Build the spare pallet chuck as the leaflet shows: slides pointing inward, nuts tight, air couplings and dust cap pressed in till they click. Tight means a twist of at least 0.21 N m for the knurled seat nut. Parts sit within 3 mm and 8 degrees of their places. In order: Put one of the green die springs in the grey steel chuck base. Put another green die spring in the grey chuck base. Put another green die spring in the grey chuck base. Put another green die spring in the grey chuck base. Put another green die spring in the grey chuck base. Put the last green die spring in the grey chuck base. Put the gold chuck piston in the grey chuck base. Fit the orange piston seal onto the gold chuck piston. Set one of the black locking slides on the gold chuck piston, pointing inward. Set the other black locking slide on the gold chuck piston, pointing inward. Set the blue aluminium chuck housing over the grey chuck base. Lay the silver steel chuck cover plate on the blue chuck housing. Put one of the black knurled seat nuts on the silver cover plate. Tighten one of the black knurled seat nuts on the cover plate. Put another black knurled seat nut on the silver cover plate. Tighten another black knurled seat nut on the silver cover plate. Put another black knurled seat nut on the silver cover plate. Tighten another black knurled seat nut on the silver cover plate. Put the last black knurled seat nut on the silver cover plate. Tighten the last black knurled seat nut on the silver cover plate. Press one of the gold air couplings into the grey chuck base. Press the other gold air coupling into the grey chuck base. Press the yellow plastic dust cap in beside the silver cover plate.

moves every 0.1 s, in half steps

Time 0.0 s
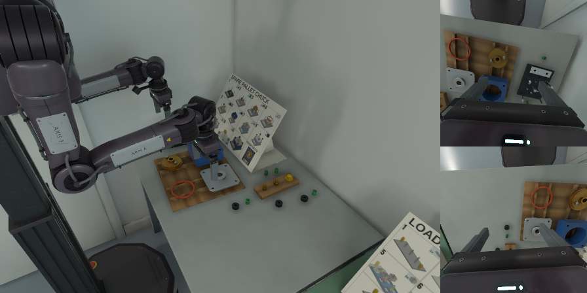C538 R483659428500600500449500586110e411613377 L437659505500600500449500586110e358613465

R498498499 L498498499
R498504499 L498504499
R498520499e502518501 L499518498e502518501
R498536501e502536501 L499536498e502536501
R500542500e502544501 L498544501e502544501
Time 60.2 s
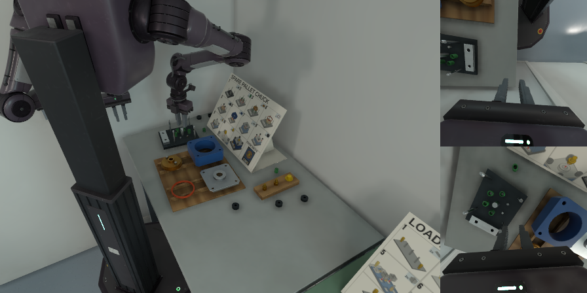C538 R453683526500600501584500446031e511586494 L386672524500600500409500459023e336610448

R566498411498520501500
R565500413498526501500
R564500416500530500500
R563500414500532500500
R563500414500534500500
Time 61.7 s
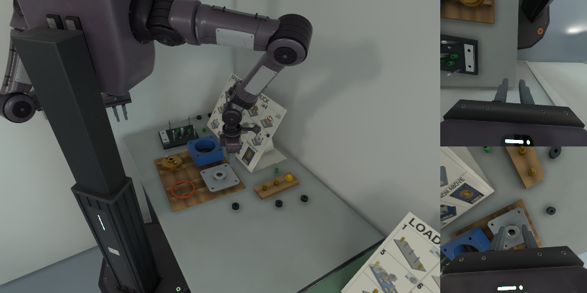C538 R509683462500600500501500400036e537556424 L386672524500600500409500459023e336610449

R595500454500530500500
R600500466500528500500
R603498475500528500500
R601498484499528498500
R598498500499526498500
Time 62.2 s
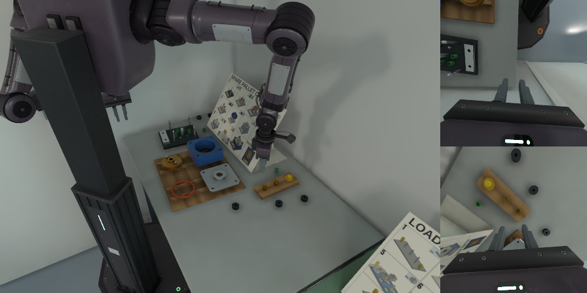C538 R537683455500600500474500404036e535548417 L386672524500600500409500459023e337610449

R590498518500526500500
R569498545500524500500
R548502566499522498500
R529520567499522498500
R518538557500520500500
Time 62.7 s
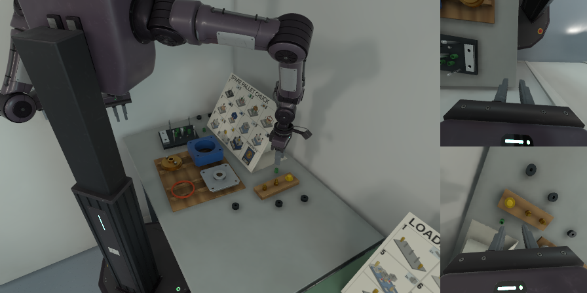C538 R553687469500600500453500412036e538556425 L386672524500600500409500459023e337610449

R509554539500516500500e507546556
R503560520499514498500e504542553
R502546508501510498500
R499528502
R497512497500502500500
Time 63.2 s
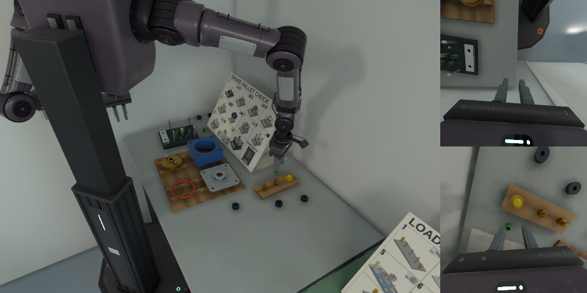C538 R554699474500600500445500417036e539566436 L386672524500600500409500459023e336610448

hold
hold
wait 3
R496496501
hold
R498498501
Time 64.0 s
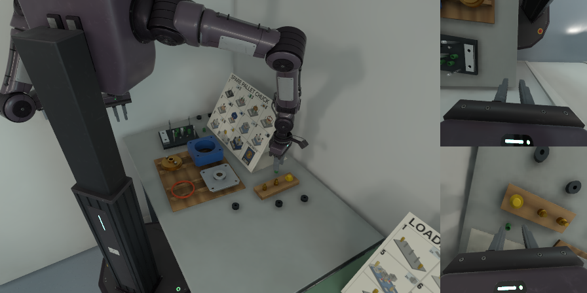C538 R554699474500600500444500417036e539566436 L386672524500600500409500459023e336610449

hold
hold
R500508508508500498500
R502518516515500496500
R502530516512500497500
R502538514
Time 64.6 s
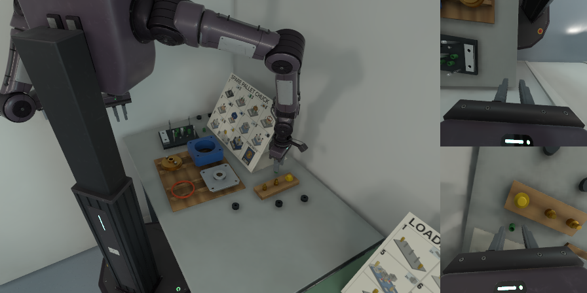C538 R554702476502600507444506417036e538568437 L386672524500600500409500459023e336610449

R499534511
R499520504
R498508499
hold
R499498498
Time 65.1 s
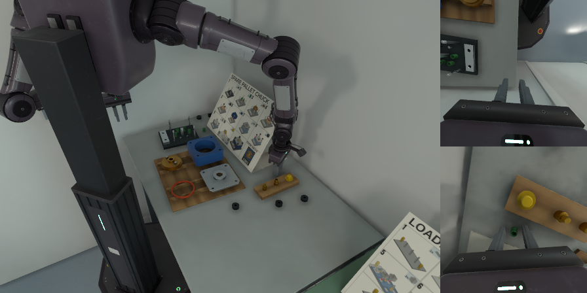C538 R555709478502600508444507417036e537573441 L386672524500600500409500459023e336610448

R500498500499500498465
R498498501
hold
hold
hold
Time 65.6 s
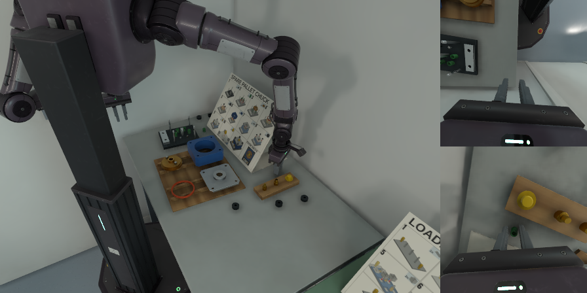C538 R555709478502600507444507417016e537573441 L386672524500600500409500459023e336610449

hold
hold
hold
R493480483492500502500
R489462470485500504500
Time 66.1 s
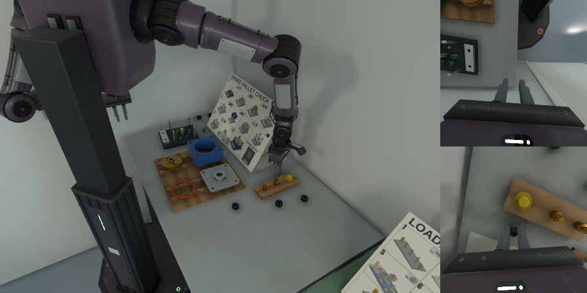C538 R554706476501600503444503417015e537572440 L386672524500600500409500459023e336610448

R493442477488502503500
R493426491496506501500
R492412494500512500500
R485410490501516502500
R472428483501514502500
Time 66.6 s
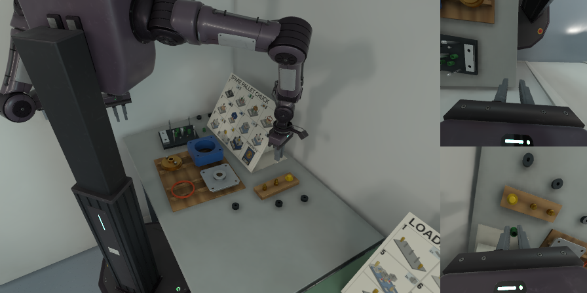C538 R552685473500600500437501423015e538558429 L386672524500600500409500459023e336610448

R458452476500510500500
R438476472500506500500
R420492473500504500500
R406500483
R398500500
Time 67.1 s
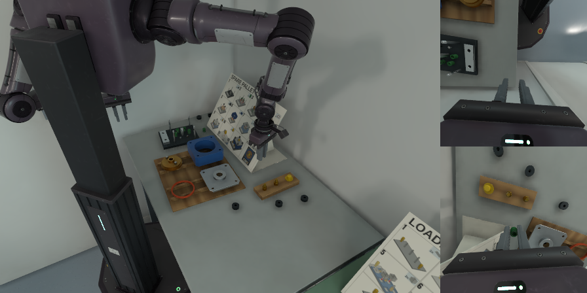C538 R532681467501600500433501426015e537552421 L386672524500600500409500459023e337610449

R399498524501496502500
R402498544501492502500
R411500560500490500500
R420500568498488501500e511548568
R426498575498486501500
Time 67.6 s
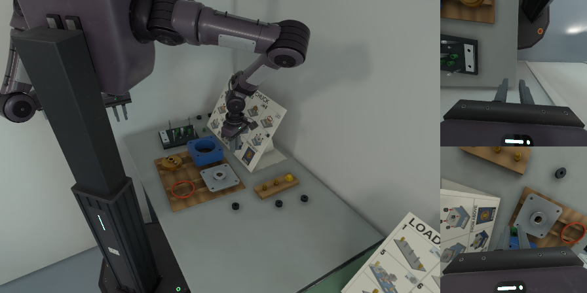C538 R507681481500600500440500420015e539561432 L386672524500600500409500459023e336610449

R429498578499486498500
R428500576500486500500
R428498576500486500500
R427498579500488500500
R427498579502490499500e472538599
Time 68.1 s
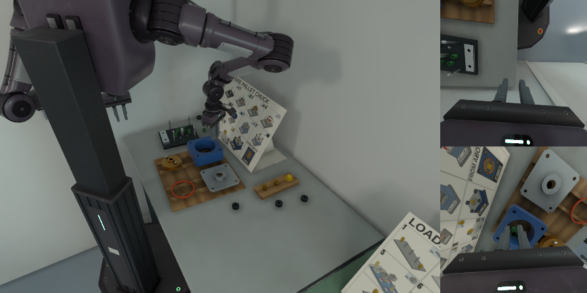C538 R489681501500600500450500413015e536575456 L386672524500600500409500459023e336610449

R429498578502494499500
R429500578500496500500
R428500576500500500500
R428498576
R430498578500506500500
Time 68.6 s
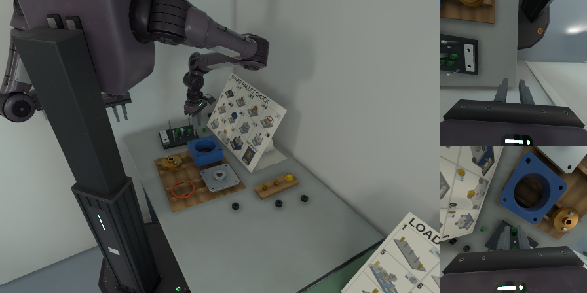C538 R467681525500600500452500412015e523584481 L386672524500600500409500459023e336610449

R433498573500508500500
R443504562502508499500
R457514545502508499500
R474536526500508500500e460512528
R487556512500506500500
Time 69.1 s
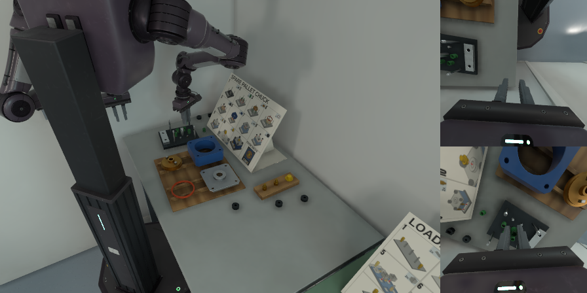C538 R455685538500600499445500416015e508588495 L386672524500600500409500459023e336609449

R497564505
R500562500
R501548498
R499528498
R499512498
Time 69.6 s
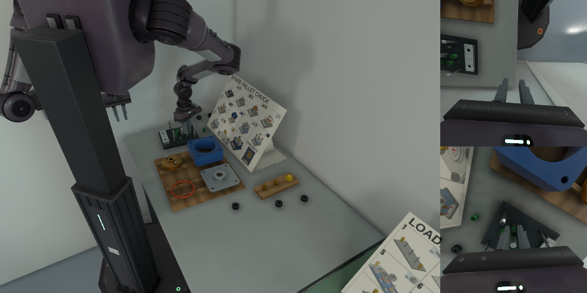C538 R455700539500600500444500417015e502594495 L386672524500600500409500459023e336609449

hold
hold
hold
hold
hold
hold
R501498498
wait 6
R499510498
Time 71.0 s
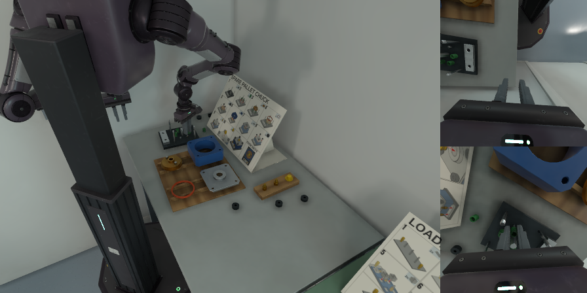C538 R455701539500600500444500417015e502594495 L386672524500600500409500459023e336609449

R501520498
R499522498
R499518498
hold
hold
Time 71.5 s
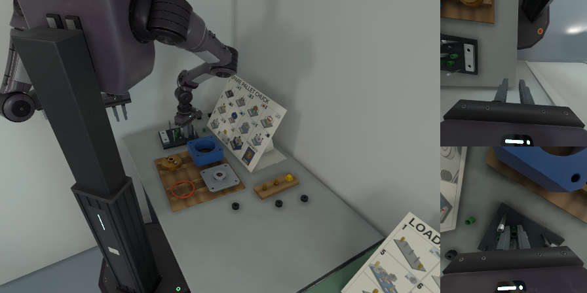C538 R455705539500600500444500417015e500596494 L386672524500600500409500459023e336609449

hold
R501500498500500500510
R499500498500500500508
hold
hold
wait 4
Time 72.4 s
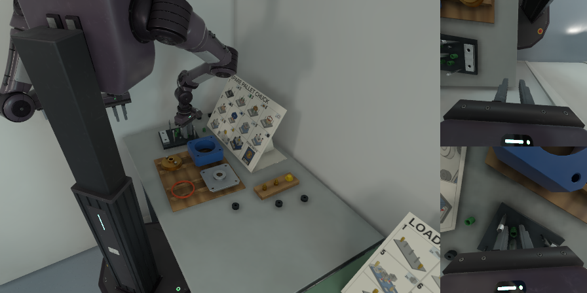C538 R455705539500600500444500417023e500596494 L386672524500600500409500459023e336609449

R501484498
R501468498
R500456500
R499450498
R499460498500494500500
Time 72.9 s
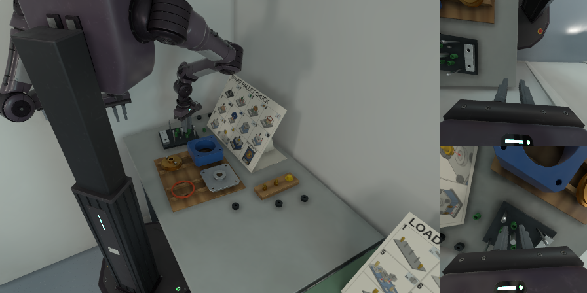C538 R455695539500600500445500416023e504593494 L386672524500600500409500459023e336609449

R500472500500486500500
R499474498500476500500
R501468498500470500500e510474514
R508468506500466500500
R517470516500464500513
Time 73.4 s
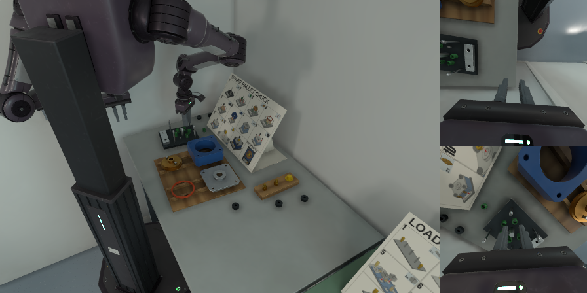C538 R456688540500600500469500405023e507587496 L386672524500600500409500459023e336609449

R528478527500464500500
R540488539500464500500
R548496547500468500500
R548500547500472500500
R537512535500480500500
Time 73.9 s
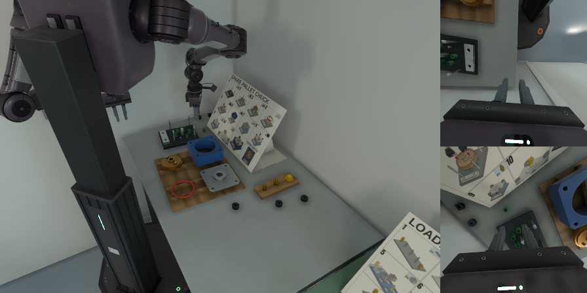C538 R468686552500600500499500400036e507581500 L386672524500600500409500459023e336609449

R525528522500486500500
R511548509
R502556501502498499500
R499546498
R501528498
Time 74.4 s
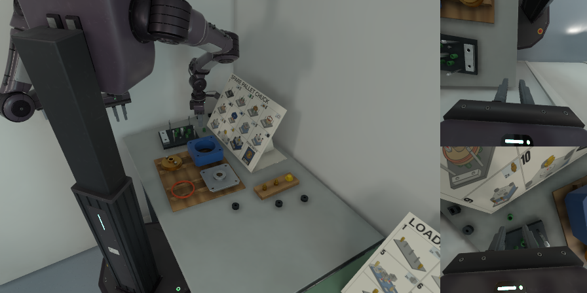C538 R470698554500600500504500400036e501586501 L386672524500600500409500459023e336609448

R499512498
hold
hold
R509506502504500493500
R516518506508500485500
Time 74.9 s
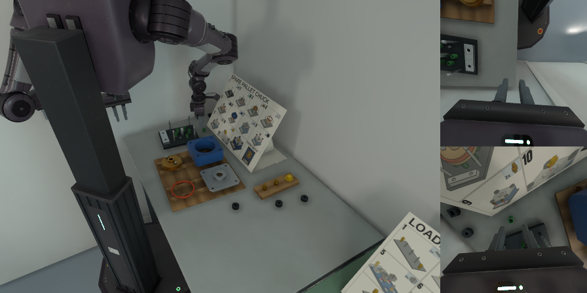C538 R471701555504600502504502400036e500587501 L386672524500600500409500459023e336609448

R517532508
R514538506
R509532504501500498500
R502520499
R499508498
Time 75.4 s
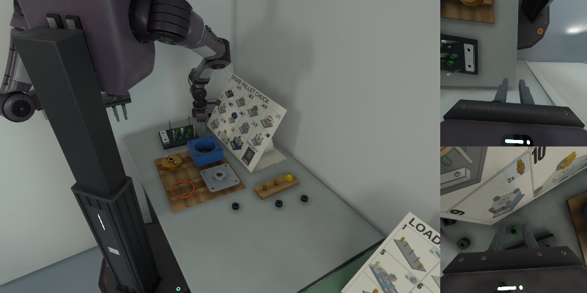C538 R474709556507600504504504400036e494591502 L386672524500600500409500459023e336609449

hold
hold
R501498498500500500464
hold
hold
hold
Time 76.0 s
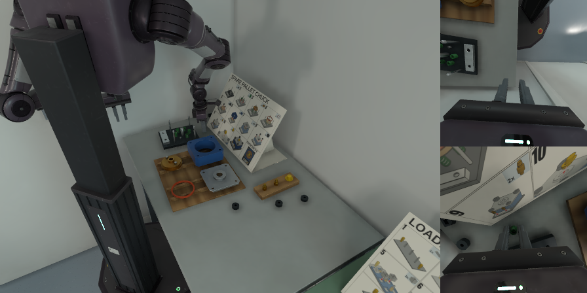C538 R474709556507600504504504400016e493591502 L386672524500600500409500459023e336609448

hold
hold
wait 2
R485482490496500509500
R472464483492500515500
R482454486494500510500
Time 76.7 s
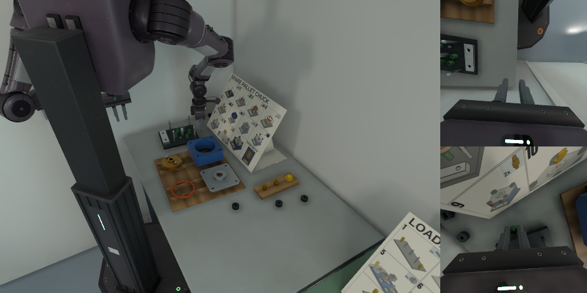C538 R470704554501600501504500400015e496590502 L386672524500600500409500459023e336609448

R492452492497498503500
R496456495498490501500e521472507
R492464494500482500500
R481466485500474500500
R466466474500468500500
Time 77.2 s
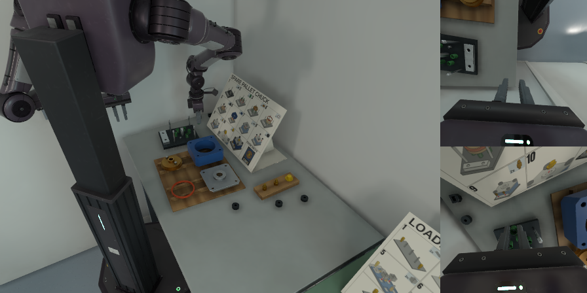C538 R467693552500600500520500402015e503583502 L386672524500600500409500459023e336610448

R450474462500464500500
R439484455500462500500
R435494452500462500500
R435500454498466501500
R445508461498470501500
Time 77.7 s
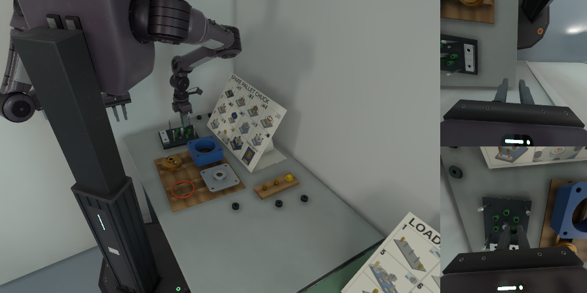C538 R450691540500600500552500415015e502582503 L386672524500600500409500459023e336610448

R461514472500476500500
R479528483500484500500
R492538492500490500500
R499534496
R499524498
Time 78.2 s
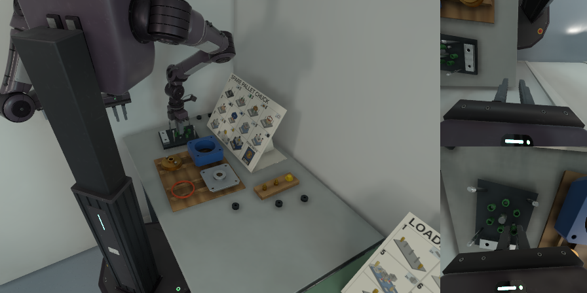C538 R446699537501600500562499421015e497586504 L386672524500600500409500459023e336610449

R502512499
hold
R499500498
hold
hold
hold
hold
R501498498
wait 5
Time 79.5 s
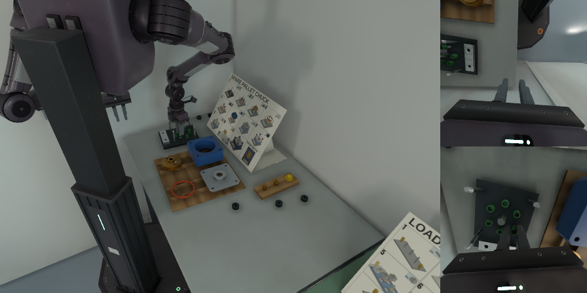C538 R446700537501600500561499421015e496587503 L386672524500600500409500459023e336610449

R499510498
R499520498
R499522496
R499518498502500501500
hold
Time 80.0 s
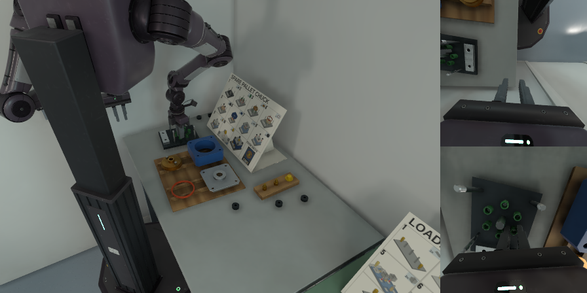C538 R446705537500600500561500421015e495589503 L386672524500600500409500459023e336610449

hold
R499500498
hold
R499500498500500500510
R499500498500500500508
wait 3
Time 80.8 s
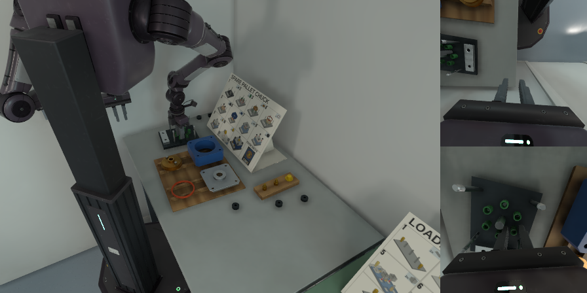C538 R446705537500600500561500421023e494590503 L386672524500600500409500459023e336610449

hold
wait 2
R501484498e502488508
R499468498
R500448500
R501434498
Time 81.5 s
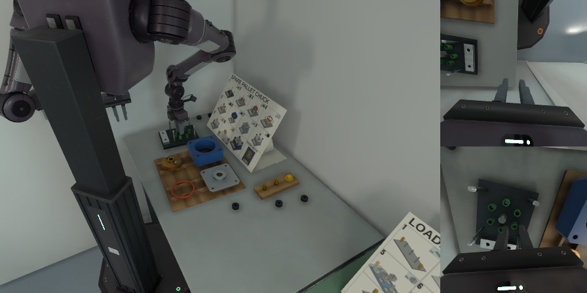C538 R446698537500600501561500421023e497586504 L386672524500600500409500459023e336610449

R501436496500504500500
R499448490498508501500
R498460469498510501500
R495472445500510500521
R492482419500516500500
